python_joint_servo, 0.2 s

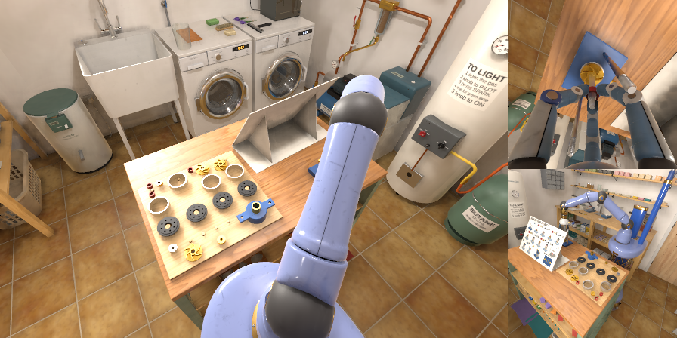R joints 51 50 -1 66 1 64 -55, 423 -461 117, 0 0 -100, 100 4 0, 16, tips 0 -15 146, 14 8 146, -14 9 146. Torso joints 592. Base. Head -29 49. Camera 9 113 754, 58 -32 -75, -48 -88 0
arm.servo_j([0.896, 0.876, -0.019, 1.157, 0.022, 1.111, -0.953])
arm.gripper.move(0.016)
arm.move_thumb(0.000, -0.015, 0.146)
arm.move_index(0.014, 0.008, 0.146)
arm.move_middle(-0.014, 0.009, 0.146)
torso.move(0.592)
base.move(0.000, 0.000, 0.000)
head.move(-0.499, 0.849)

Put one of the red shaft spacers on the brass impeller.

arm.servo_j([0.896, 0.913, -0.018, 1.176, 0.023, 1.054, -0.953])
arm.gripper.move(0.000)
arm.move_thumb(0.000, -0.008, 0.143)
arm.move_index(0.007, 0.004, 0.143)
arm.move_middle(-0.005, 0.003, 0.142)
